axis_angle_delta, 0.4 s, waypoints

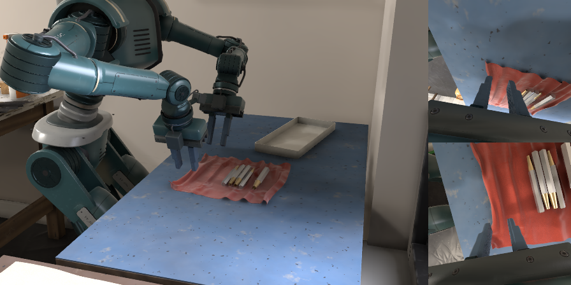R 281 -250 49, 7 35 -94, 98 -20 0, 30. L 324 -67 48, -10 -47 -88, 98 -19 -1, 28. Base. Camera 502 -1342 475, -13 94 -32, 99 15 1

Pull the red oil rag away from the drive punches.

right position: 7.1 4.4 0.6; rotation: -0.98 0.19 0.05 16.2; gripper: 4.4
left position: 6.6 4.9 2.1; rotation: -0.98 0.18 0.00 5.8; gripper: 3.0
base: 0.0 0.0 0.0
